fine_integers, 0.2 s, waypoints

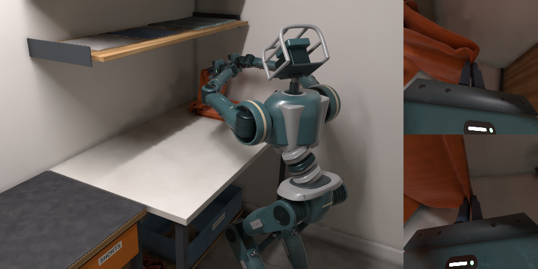R 795 -232 1065, 95 10 -28, 27 13 95, 6. L 721 -74 1071, 98 -5 -20, 20 10 97, 5. Base. Camera -1036 1204 1595, 76 -53 -39, -57 -82 1
79474,-23241,106539,12668,15554,10626,619,72147,-7419,107076,12893,13711,9950,492,0,0,0

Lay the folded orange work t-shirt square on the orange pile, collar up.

77690,-24098,104657,12884,16061,10095,514,70426,-8216,105163,13018,14298,9502,0,-14,16,-4
